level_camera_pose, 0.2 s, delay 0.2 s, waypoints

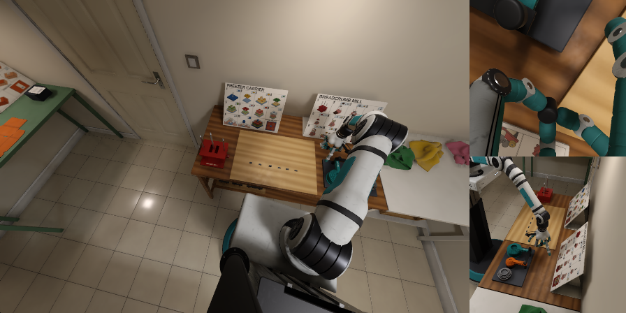R 605 879 528, -1 100 0, -80 -1 60, 15, tips 0 -16 132, 90 -29 145, 9 13 132, -9 12 132, -100 -32 140. Base. Camera 963, 0 88 47, 100 0 0
R651720382499600500420499560015t500500500i500500500m500500500r500500500l500500500 B500500500

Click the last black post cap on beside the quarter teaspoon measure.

R671715369500600500409500542001t500504497m497495497r503496497
